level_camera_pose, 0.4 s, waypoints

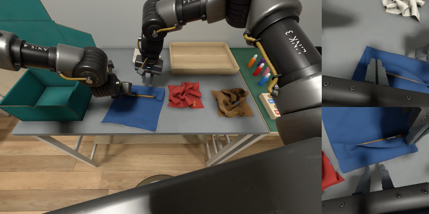R -65 453 471, -17 98 8, -98 -17 11, 22. L -176 472 435, 1 77 64, 100 4 -6, 2. Base. Head -14 55. Camera 514, 0 82 57, 100 0 0
R484613368483598508402483511022 L456618359501577564600504494002 B500500500 E500500

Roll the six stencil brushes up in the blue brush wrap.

L456618359501577564600504494004
